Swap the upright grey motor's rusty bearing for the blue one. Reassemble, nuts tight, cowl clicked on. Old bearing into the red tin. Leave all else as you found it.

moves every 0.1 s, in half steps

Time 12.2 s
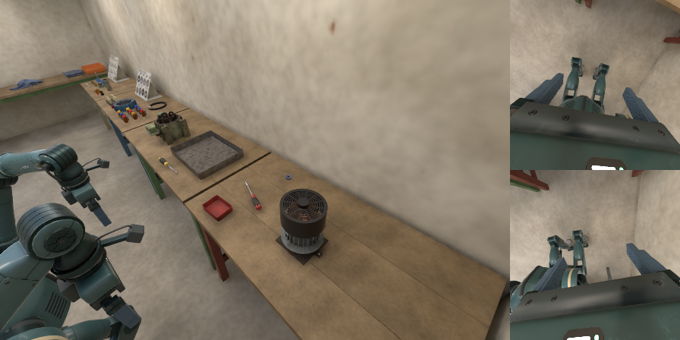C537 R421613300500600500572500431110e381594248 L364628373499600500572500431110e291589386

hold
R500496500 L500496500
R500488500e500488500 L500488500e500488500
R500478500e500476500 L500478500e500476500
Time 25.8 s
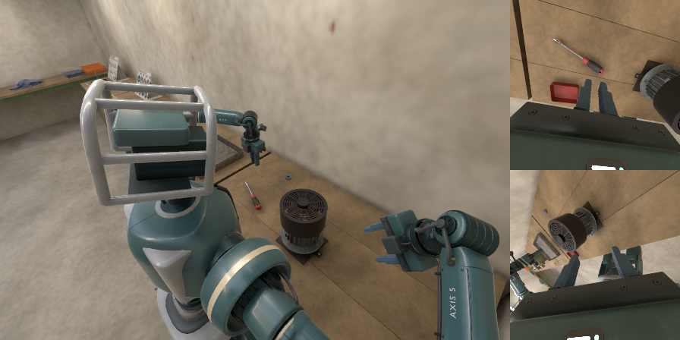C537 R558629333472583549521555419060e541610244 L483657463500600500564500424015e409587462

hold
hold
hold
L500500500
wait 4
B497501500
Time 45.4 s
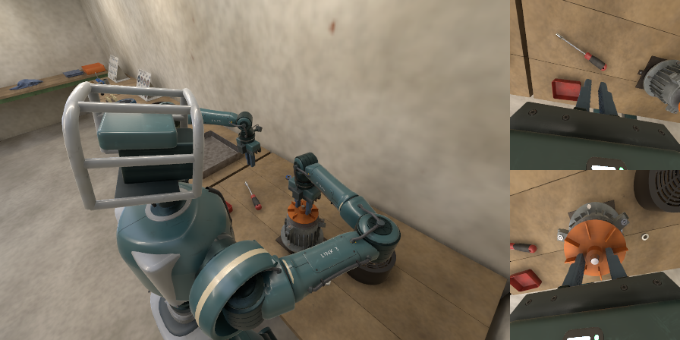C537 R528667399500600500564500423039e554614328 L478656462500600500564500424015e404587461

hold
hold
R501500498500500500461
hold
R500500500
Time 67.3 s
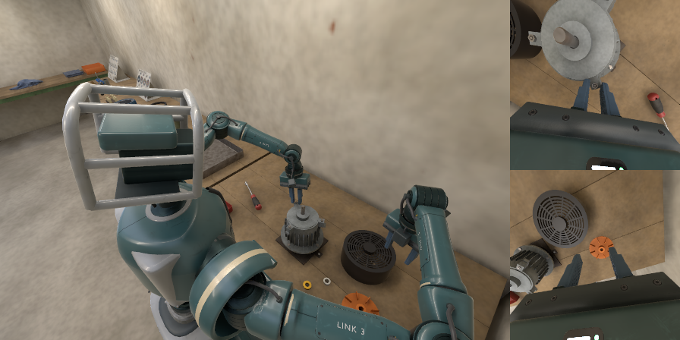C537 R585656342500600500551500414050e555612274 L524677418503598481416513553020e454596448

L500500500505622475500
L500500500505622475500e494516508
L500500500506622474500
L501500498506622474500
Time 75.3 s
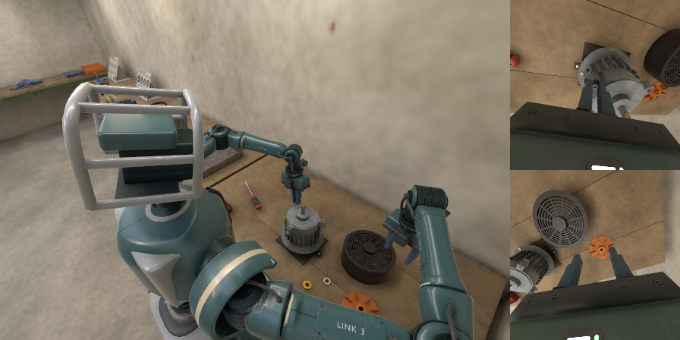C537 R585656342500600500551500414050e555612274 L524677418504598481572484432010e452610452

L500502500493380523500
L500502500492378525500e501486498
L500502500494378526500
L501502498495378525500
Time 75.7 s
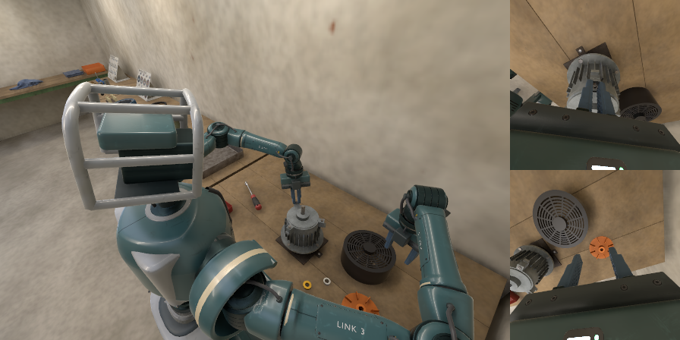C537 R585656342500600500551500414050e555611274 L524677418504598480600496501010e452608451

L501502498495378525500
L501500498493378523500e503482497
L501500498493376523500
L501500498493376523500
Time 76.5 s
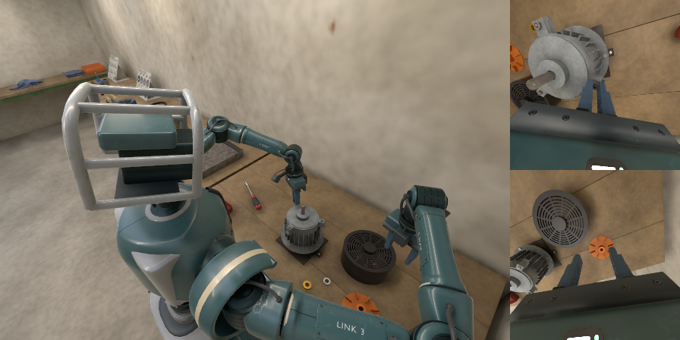C537 R585656342500600500551500414050e555612274 L524677418503598480478520596010e453600449

L502502501495378525500
L502502501495378525500
L500502500495378525500e507472488
L500500500495378525500
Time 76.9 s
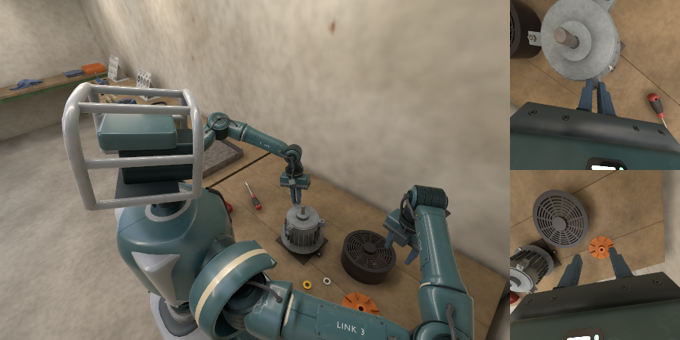C537 R585656342500600500551500414050e555611274 L524677418503598480410512543010e454596448

L500500500495378525500
L500500500495378525500
L500500500495378525500
L500500500493386523500
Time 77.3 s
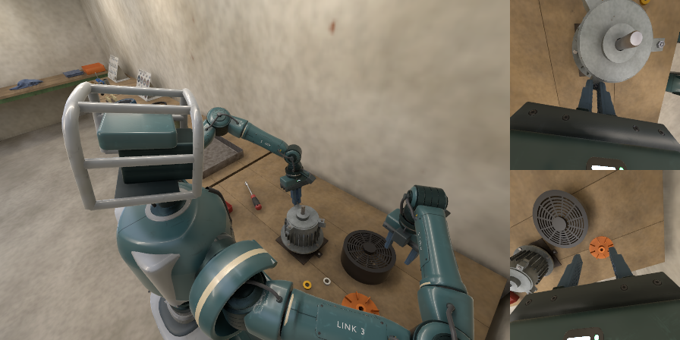C537 R585656342500600500551500414050e555611274 L524677418504598481414493449010e456590445

L500500500496426515500
L500500500499470507500
hold
hold
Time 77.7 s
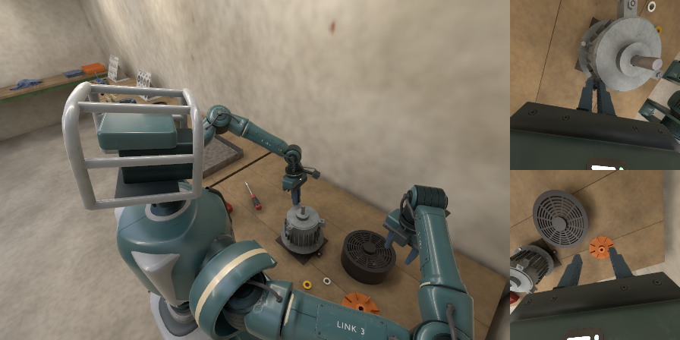C537 R585656342500600500551500414050e555611274 L524677418504598481437487423010e457588443

L500498500501536493510
L500496500503572484500
L499498502504600480500
L500500500505614478500
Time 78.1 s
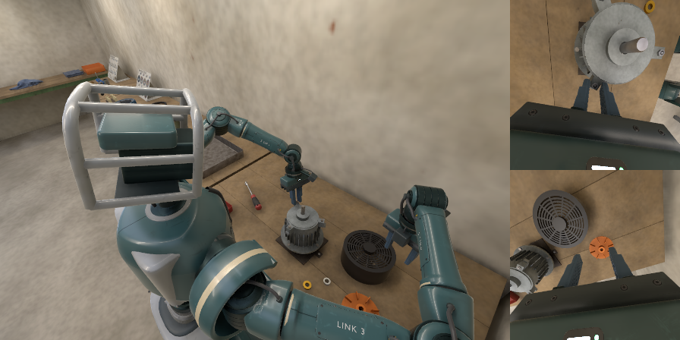C537 R585656342500600500551500414050e555611274 L524677418504598480415493448020e455591445

L502500501507620477500
L500500500506622474500e494520510
L500500500506622474500
L500500500505622475500
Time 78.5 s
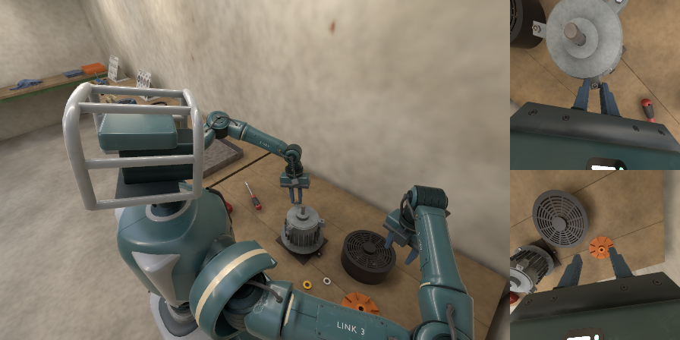C537 R585656342500600500551500414050e555612274 L524677418504598481410512541020e454596448

L500500500505622475500
L500500500505622475500
L500500500506622474500
L500500500506622474500e495514506
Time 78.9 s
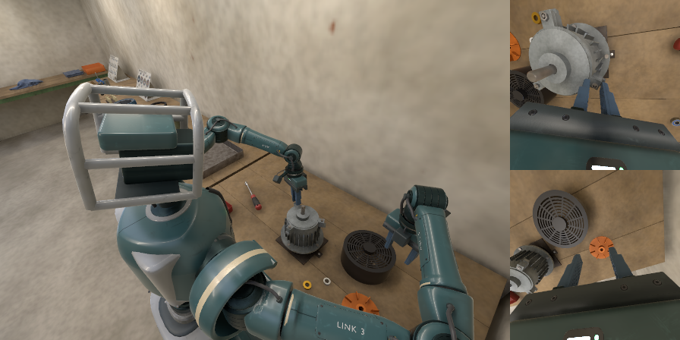C537 R585656342500600500551500414050e555612274 L524677418504598480466520592020e453602450

L500500500506622474500
L500500500507622477500
L500500500507622477500
L500500500505622475500
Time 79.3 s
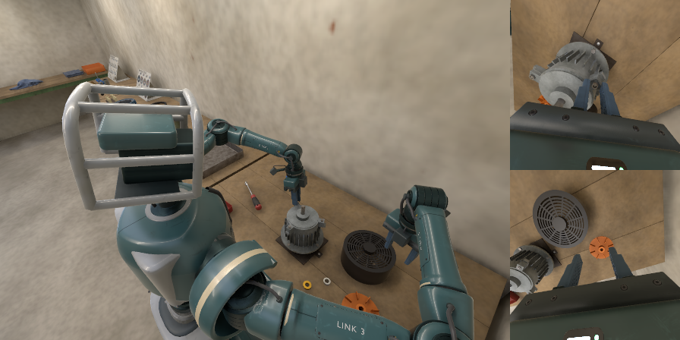C537 R585656342500600500551500414050e555611274 L524677418504598481561513578020e452605451

L500500500505622475500
L500500500506622474500e497512503
L500500500506622474500
L500500500505622475500
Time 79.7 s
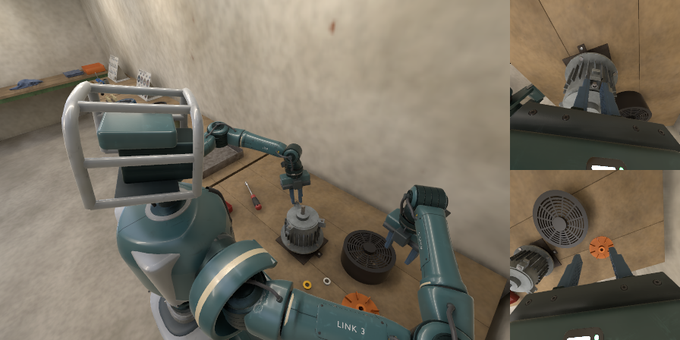C537 R585656342500600500551500414050e555611274 L524677418504598480600496503020e451608452

L500502500507622477500
L502502501508622475500
L500502500508622475500e500508500
L500502500507616477500
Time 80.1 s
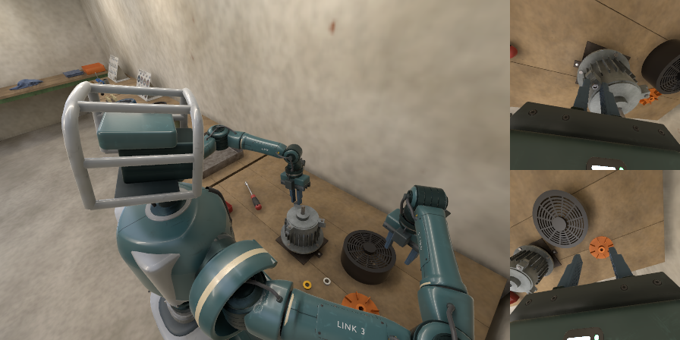C537 R585656342500600500551500414050e555611274 L524677418504598481564483425020e451611452

L500500500503574487500
L500500500501530496500
hold
hold
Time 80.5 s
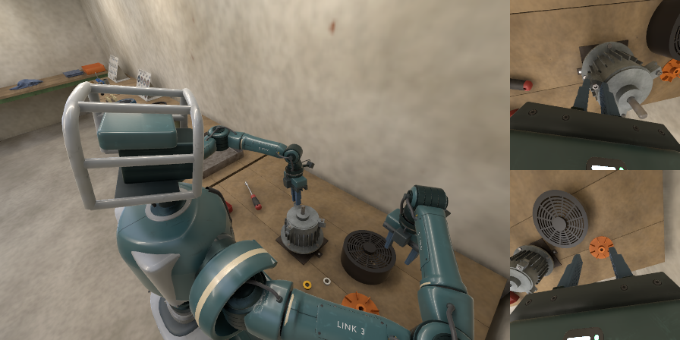C537 R585656342500600500551500414050e555611274 L524677418503598481534481408020e451612452

L500500500497482503489
L500500500496462507500
L500500500497430513500
Re500502500 L500500500496402520500e501484498
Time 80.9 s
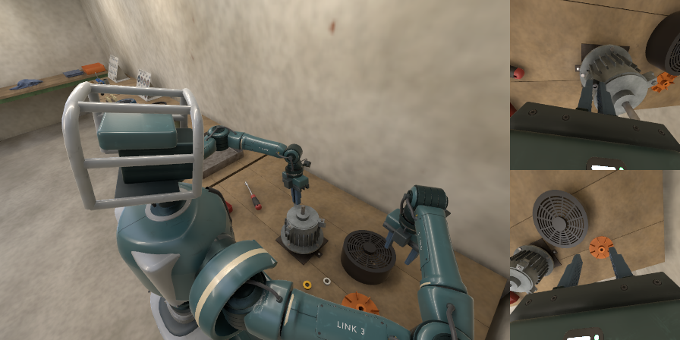C537 R585656342500600500551500414050e555611274 L524677418504598480558482421010e451612452

L500500500495386525500
L500502500495384525497
L500502500495384522500
L500502500495384522500
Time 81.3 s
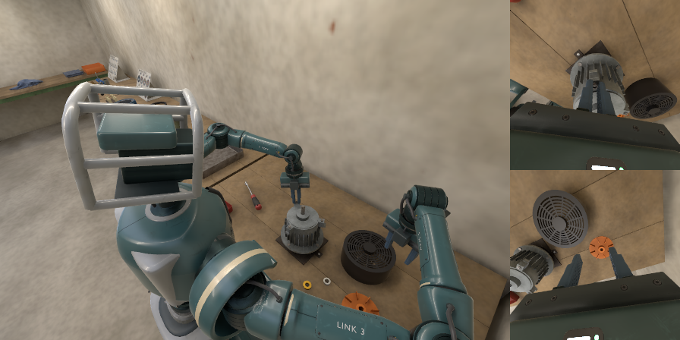C537 R585656342500600500551500414050e555612274 L524677418503598481598493480010e452609452

L500502500493384523500
L501500498493384523500e503484497
L501500498493384523500
L501500498493384523500
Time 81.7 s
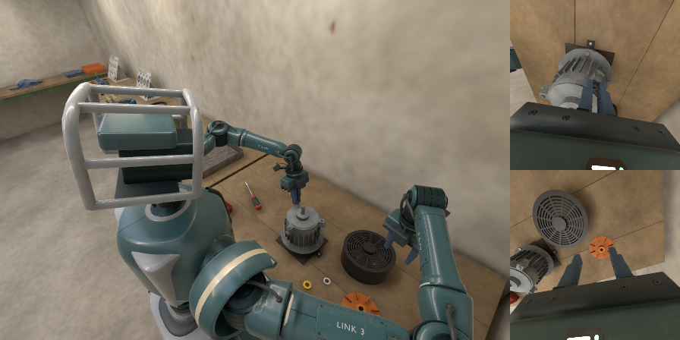C537 R585656342500600500551500414050e555612274 L524677418504598480574511567010e452606451

L501500498493384523500
L503500500495384525500e506476492
L503500500495384525500
L502500501495384522500
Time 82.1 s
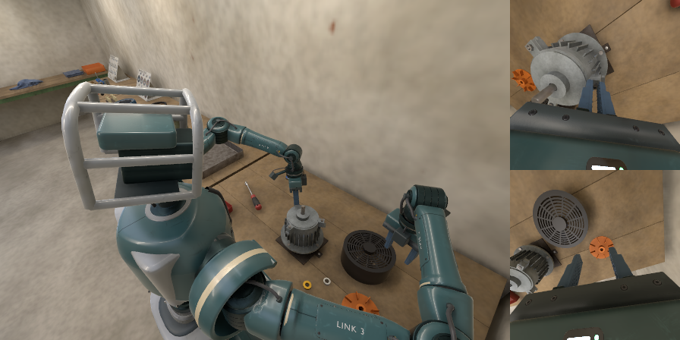C537 R585656342500600500551500414050e555611274 L524677418503598480509519598010e453602450

L502500501495384522500
L502502501493384523500
L502502501495384525500
L502502501495384525500
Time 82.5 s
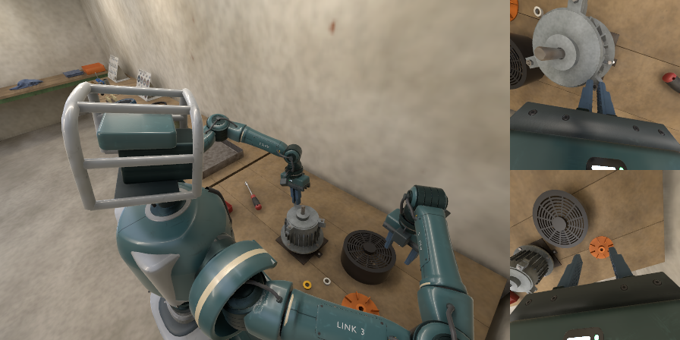C537 R585656342500600500551500414050e555612274 L524677418504598480424515563010e454598449

L502502501495384525500e507476488
L502502501496384523500
L502502501496384523500
L499502502495384522500
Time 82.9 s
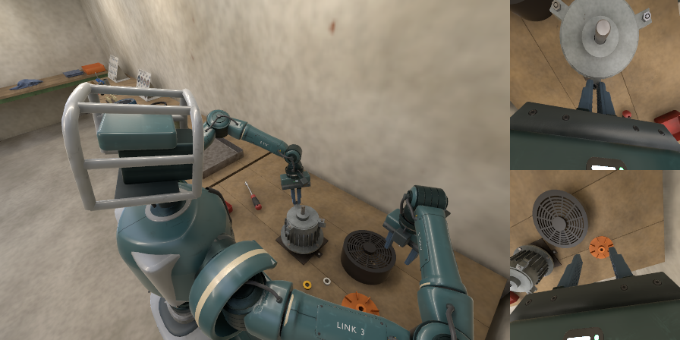C537 R585656342500600500551500414050e555612274 L524677418504598481401501485010e455594446

L499502502493384523500
L499502502495392522500
L499500502497430516500
hold
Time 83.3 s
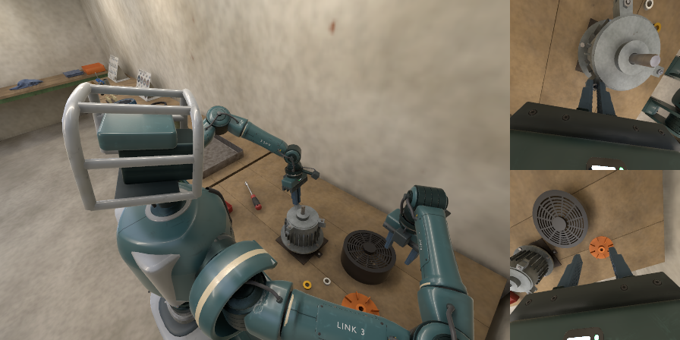C537 R585656342500600500551500414050e555612274 L524677418504598481435488425010e456589444

hold
hold
L499496502500516497511
L499494502502538494500
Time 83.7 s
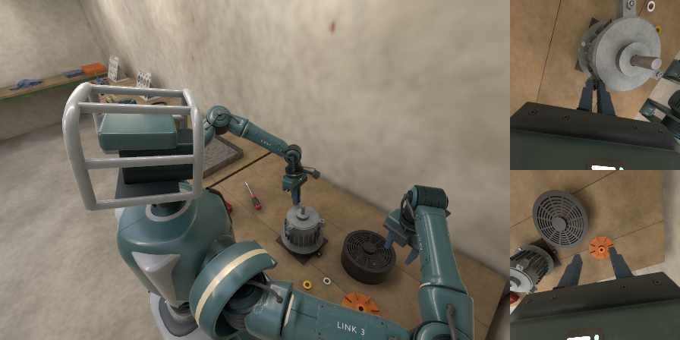C537 R585656342500600500551500414050e555612274 L524677418504598480434488426010e456589444

L500492500506572487500
L501498498508600481500e499510504
L501500498510614479500
L500500500511616481500
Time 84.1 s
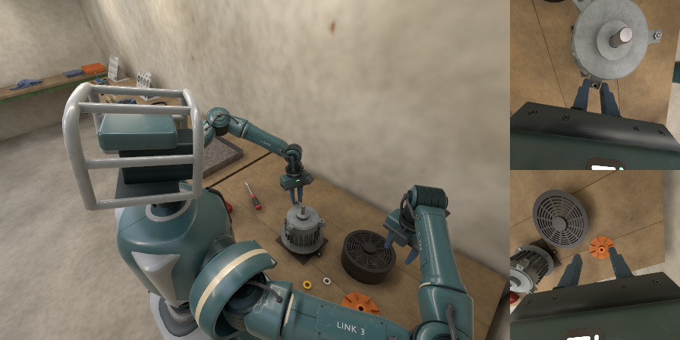C537 R585656342500600500551500414050e555612274 L524676418503598482405498469021e456592445

L500500500510616482500
L498500499510616485500
L500500500510616485500
L500500500510618485500
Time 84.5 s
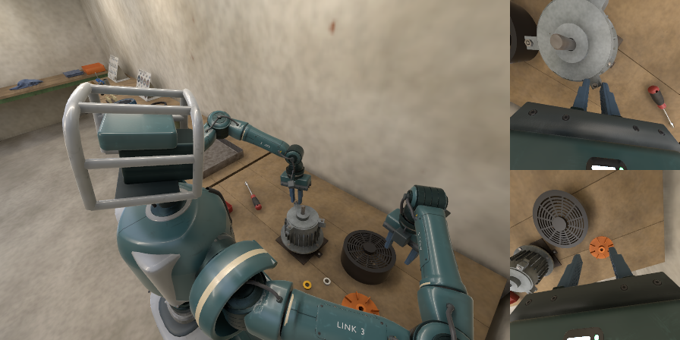C537 R585656342500600500551500414050e555612274 L524676418502599487414509550021e456595447

L500500500509618486500
L500500500507618488500e502510501
L500500500507616488500
L500500500509616489500
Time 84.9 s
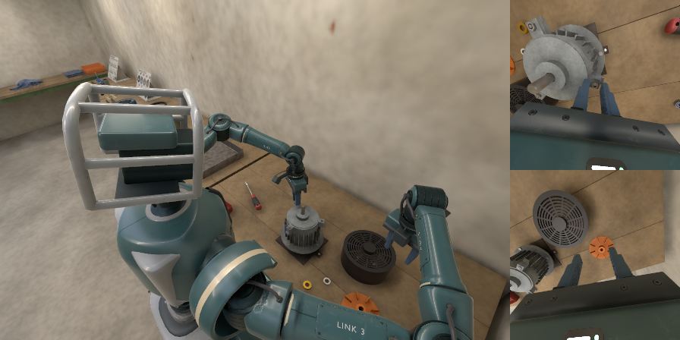C537 R585656342500600500551500414050e555612274 L524676418502600491492510599021e456598447

L500500500508618491500
L500500500506618492500
L500500500508618494500
L500500500508618494500e505502497
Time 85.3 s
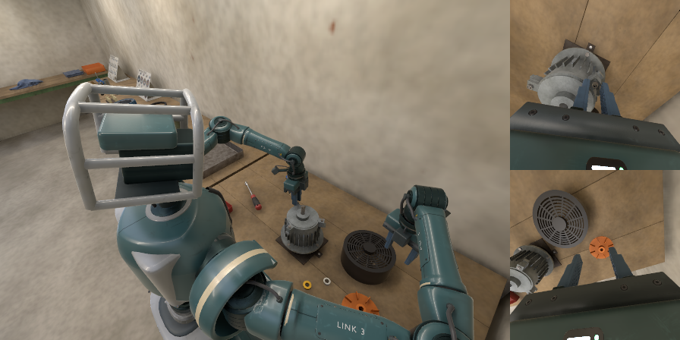C537 R585656342500600500551500414050e555612274 L524676418501600494561504579021e456601448

L498502499507618495500
L500500500508618496500
L500500500507618498500
L500500500506618500500
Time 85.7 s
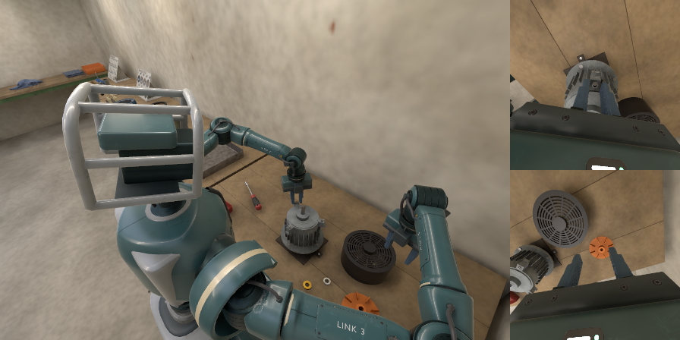C537 R585656342500600500551500414050e555612274 L524676418500600499600499496021e457602447

L500502500506618500500
L501502498503618500500e500506500
L500502500502618501500
L500502500500610500500
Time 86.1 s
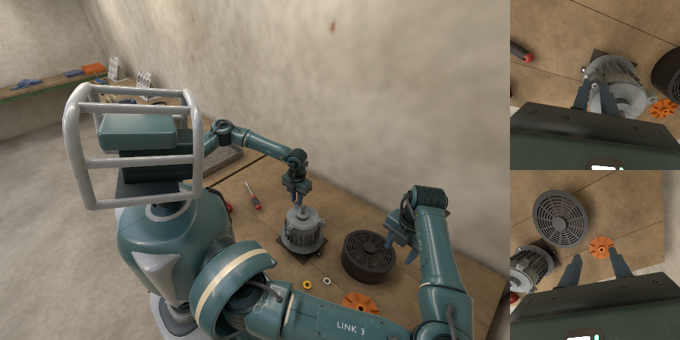C537 R585656342500600500551500414050e555612274 L524676418500600500563500422021e457604447

L500500500501572498500
hold
L500500500500504500500
hold
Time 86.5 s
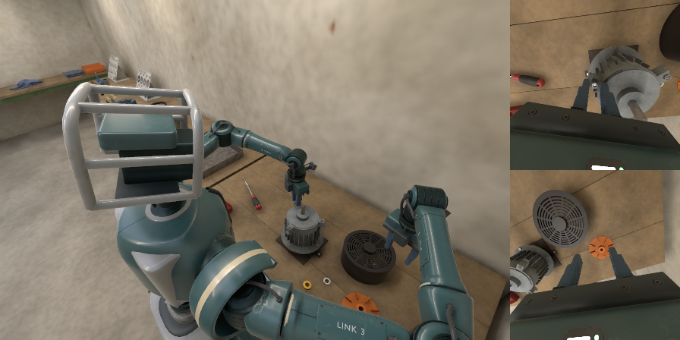C537 R585656342500600500551500414050e555612274 L524676418500600500535500406021e457605448

hold
L500500500500480500480
L500500500500456500500
L500498500500422500500e503490497
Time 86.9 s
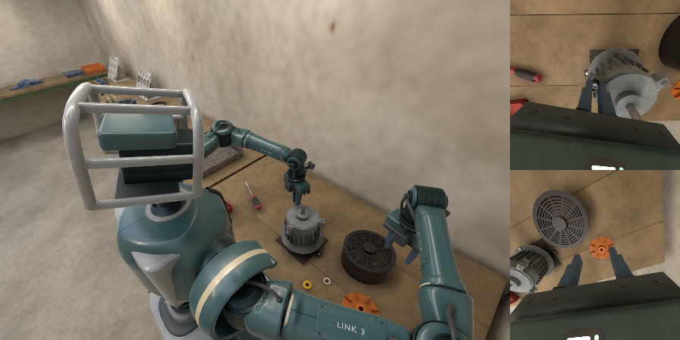C537 R585656342500600500551500414050e555612274 L524677418500600500549500413010e457605448

L500498500499392502500
L500496500497378500500
L500496500498376499500e500482497
L500496500498376499500
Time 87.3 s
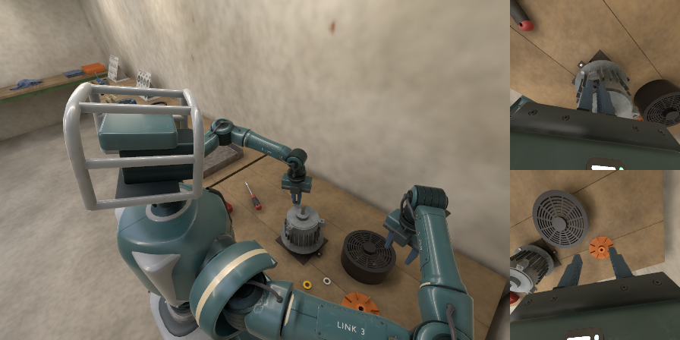C537 R585656342500600500551500414050e555612274 L524676418500600500597500475009e457602447

L500496500499374502500
L500496500499374502500
L500496500500376500500
L500496500498376499500
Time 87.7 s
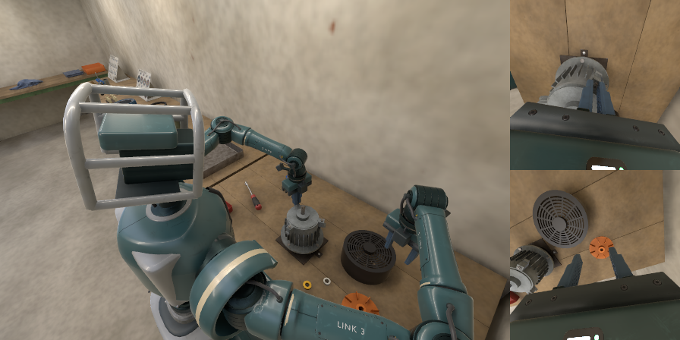C537 R585656342500600500551500414050e555612274 L524676418500600500580500560009e458600446

L498496499498376499500e501482496
L498496499500374500500
L498496499499374502500
L498496499499376502500
